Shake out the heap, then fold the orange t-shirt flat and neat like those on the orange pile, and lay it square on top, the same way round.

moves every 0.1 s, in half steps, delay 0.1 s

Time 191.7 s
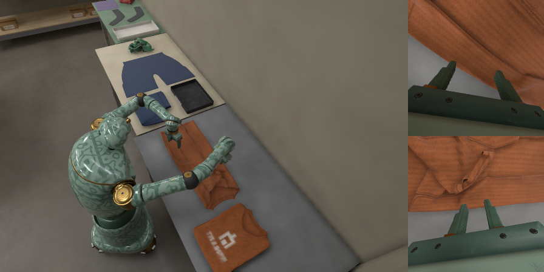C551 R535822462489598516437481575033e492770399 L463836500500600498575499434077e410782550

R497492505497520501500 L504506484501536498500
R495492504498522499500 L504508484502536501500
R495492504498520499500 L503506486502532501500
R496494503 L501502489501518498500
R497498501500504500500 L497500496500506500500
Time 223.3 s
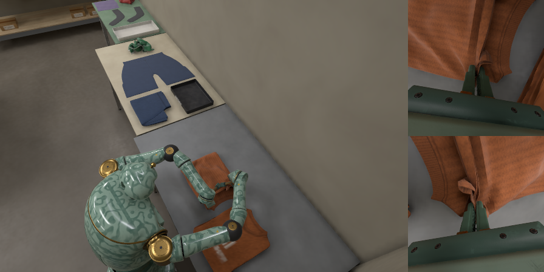C551 R558842432497594533451470582004e541783344 L517842407505594534549527417006e466773440

R505510491506500502500 L503510490
R500502497
hold
hold
hold
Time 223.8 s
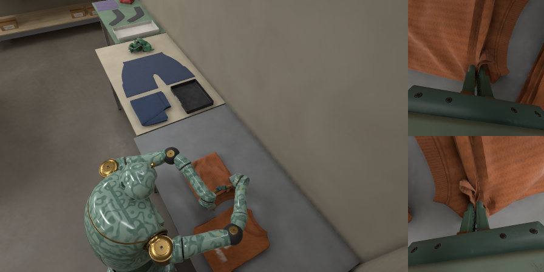C551 R559844430496593536452466581004e542785340 L517844405505594535549528418006e467775437

hold
R503494492500500500540 L502496494499500502540
R507492485498500499540 L505494486497500500500
R509492482497500498540 L509492482494500498500
R508492483495500496512 L509492482492500497500
R504494488 L504496488495500496500
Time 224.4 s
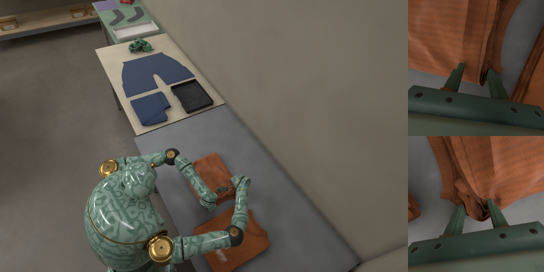C551 R560843427497594535451468581046e542784338 L519843402506595532549525417046e467775436

R501498496498500499500 L501498496
hold
hold
R498498499
hold
hold
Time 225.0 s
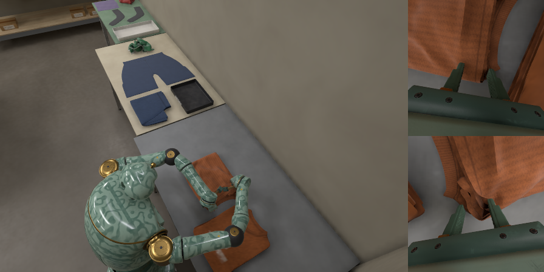C551 R561843426498594534451470582046e542784338 L520843401507595530550523416046e467775436

hold
R497498500
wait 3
R506498492496500499500 L501496496498502496500
R514494483492500497500 L502490494495502494500
R513490480491500495500 L502488494493502492500
R512488481491500495500 L502488494495504491500
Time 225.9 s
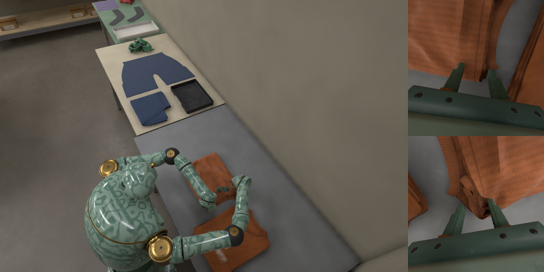C551 R562842424499595531451473583046e542782338 L520842401509595529550520416046e467775437

R510486487489500494500 L501488493495504494500
R509482489486500492500 L502486494494504495500
R507478491486500492500 L502484494494506495500
R505478494488500493500 L502484494494506495500
R502484497492500497500 L501490496
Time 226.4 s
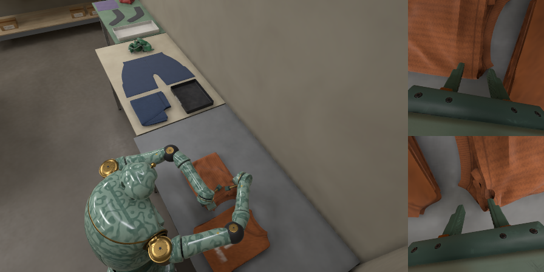C551 R565838421505598521449485585046e541777340 L521839399517596523547512413046e466774441

hold
hold
hold
R496490505500504500518 L495500496502498501512
R496482512500508500500 L492500494502498504500
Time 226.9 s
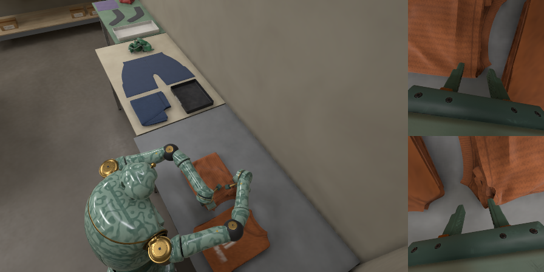C551 R565836421506598517450488586051e541775342 L521837399518596521546511412047e466773442

R495482516500506500500 L493500492
R492486519500504500500 L495502494
R490490523 L495504494
R490494523 L496504495
R492496514
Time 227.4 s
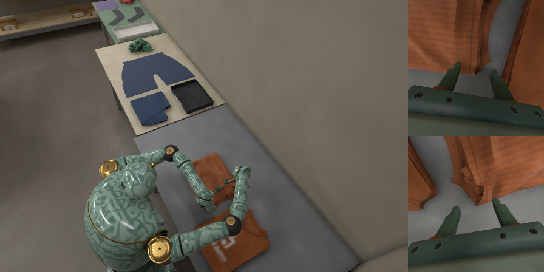C551 R564833426507598517453488588064e539774346 L520838397516596522547512412058e466774440

L498500499
hold
R500500500
R500500500
hold
R498502499 L498500499
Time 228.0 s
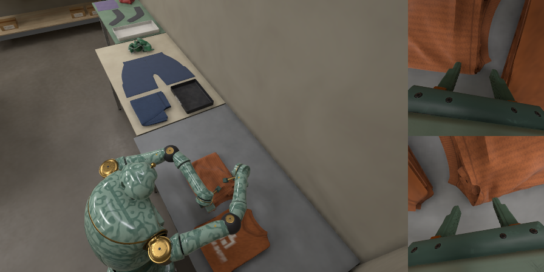C551 R563833427507598517453488588064e539774348 L519839396516596522547512412058e466774440

R498508499 L498502499
R500510500 L497504500
R500510500 L499504502
R498510499 L500504500
R498510499 L500504500
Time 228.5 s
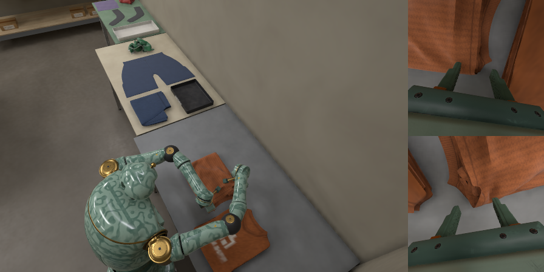C551 R563835427507598517453488588064e539775348 L519840397516596522547512412058e466774440

R498510499 L498504499
R498510499 L497504500
R498510499 L499504502
R500510500 L500504500
R500510500 L500504500
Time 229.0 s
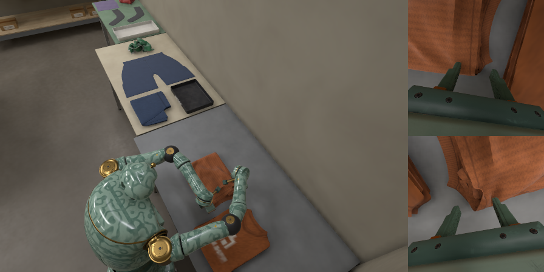C551 R563838427507598517453488588064e539777348 L519841397516596522547512412058e466775440

R497508500 L500504500
R497508500 L500504500
R498510499 L498504499
R498510499 L497506500
R500510500 L499506502
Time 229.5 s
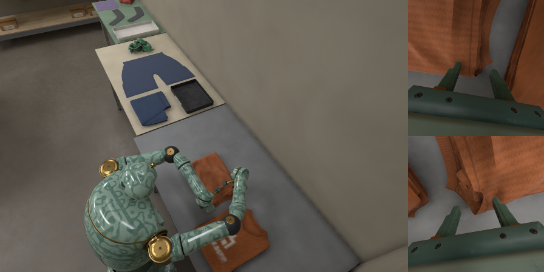C551 R563841427507598517453488588064e539778348 L519843397516596522547512412058e466776440

R500510500 L500506500
R498510499 L498506499
R498510499 L498508499
R500510500 L498510499
R500510500 L500510500
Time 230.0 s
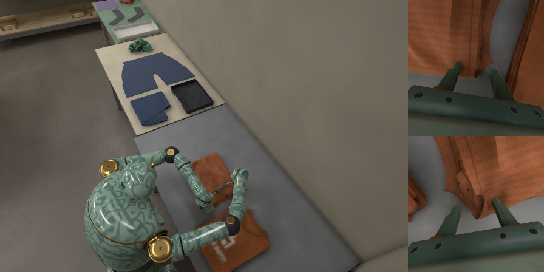C551 R563844427507598517453488588064e539780349 L519845397516596522547512412058e467778440

R498508499 L500510500
R498508499 L498510499
R500510500 L498508499
R500510500 L498510499
R498510499 L500510500
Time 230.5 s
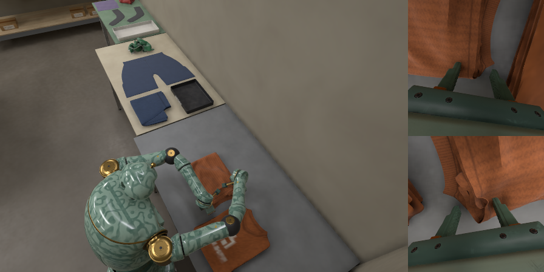C551 R563847427507598517453488588064e539782349 L519848397516596522547512412058e467779440

R498510499 L500510500
R498510499 L499510502
R500500500 L499498502
hold
hold
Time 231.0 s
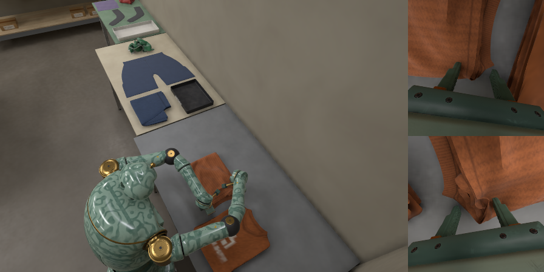C551 R563848427507598517453488588064e539783349 L519849397516596521547512412058e467781440

hold
R498500499
hold
hold
R499502502 L500502500
R499504502 L499504502
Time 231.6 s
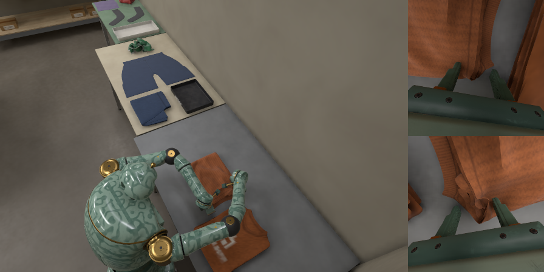C551 R563848427507598517454488588064e539783349 L519849397516596522547512412058e467780440

L499504502
R500504500
R500506500500500500500 L499506502
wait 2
R499506502500500500488 L498506503502502501488
R495506506502500501500 L497506508503502502500
R494506511 L494506511505500504500
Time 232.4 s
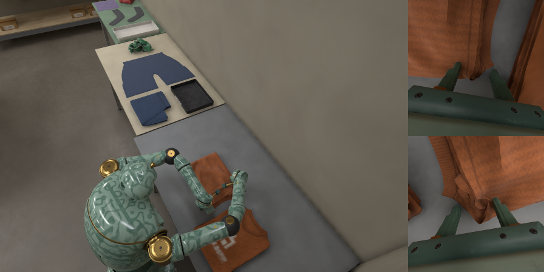C551 R563848427507598517454488588060e539783349 L520849397517596521546511412057e467781441

L495504509503500502500
R498504503500500500500
hold
hold
hold
hold
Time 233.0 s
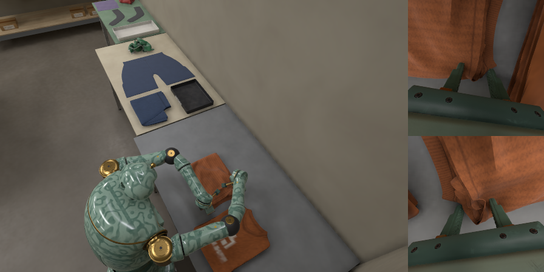C551 R563848428506598518454487588052e539783350 L519849398516596523546513412046e467780441

R498504503500500500488 L498504506502500501490
R496504505502500501500 L495506509503498502490
R495506509503500502500 L496504512505498504497
R495506509503500502500 L495504509505498504500
R496504505
hold
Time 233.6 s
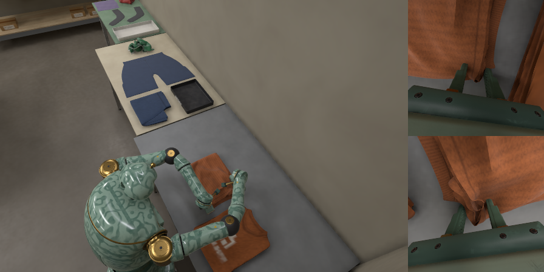C551 R562848430505598520454484587040e539784350 L518849399514596525546516413034e467779440

hold
R498504503502500501490 L498506506502500501490
R495504506506498502500 L495506509506500502500
R495506509508498503500 L495504509508500503500
R496506505503500502497
